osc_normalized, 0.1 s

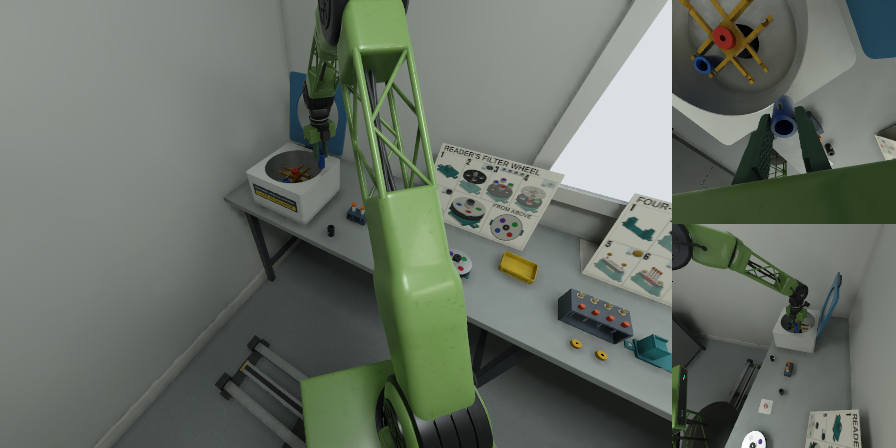R 914 48 231, -1 0 -100, 42 -91 0, 28. Base. Head -12 46. Camera 18 178 794, 68 -14 -72, -21 -98 0

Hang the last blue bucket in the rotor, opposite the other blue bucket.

[0.132, 0.071, -0.034, -0.003, 0.003, 0.111, 0.66, 0.000, 0.000, 0.000, 0.000, 0.000]
